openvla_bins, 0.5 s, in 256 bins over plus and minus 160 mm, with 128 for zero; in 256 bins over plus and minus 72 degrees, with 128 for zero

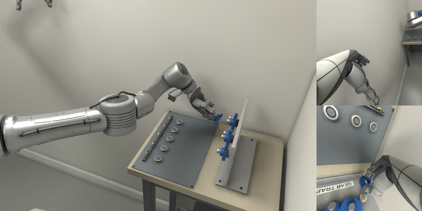R 227 40 1062, 78 60 -21, 8 23 97, 21, tips 15 32 134, 26 69 135, 6 69 135, -11 47 60. L -526 -423 1122, 0 81 58, -87 29 -40, 104, tips 9 10 133, 25 -112 135, 6 -113 135, -11 -113 131. Base. Camera 758, 0 -81 -58

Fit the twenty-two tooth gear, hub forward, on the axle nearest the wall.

142 127 119 99 127 100 15 128 126 129 128 128 128 128 129 129 128 128 128 128 128 128 128 128 128 255 128 128 128 128 128 128 128 128 128 128 128 128 128 128 128
